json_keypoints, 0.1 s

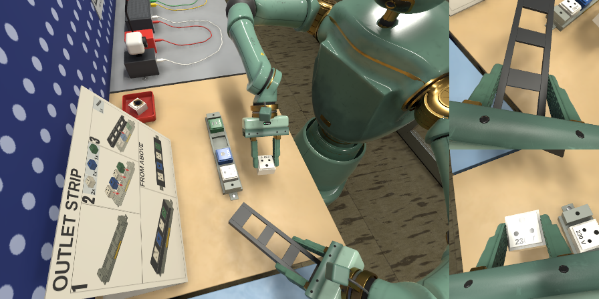R 567 137 98, 25 67 -70, 94 -34 0, 44. L 639 353 100, 31 -68 -67, -91 -42 0, 57. Base. Camera 798 349 611, -24 -49 -84, -90 43 1
{"right": {"points": [538.0, 56.2, 182.2, 537.5, 147.6, 98.2, 597.5, 125.8, 98.4]}, "left": {"points": [602.2, 434.2, 180.0, 604.1, 337.0, 99.8, 674.4, 369.4, 99.4]}, "base": [0.0, 0.0, 0.000]}

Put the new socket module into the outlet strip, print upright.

{"right": {"points": [533.2, 44.0, 182.8, 553.0, 131.6, 98.7, 599.6, 104.7, 98.9]}, "left": {"points": [602.3, 434.1, 180.2, 608.7, 339.0, 99.9, 669.9, 367.3, 99.6]}}
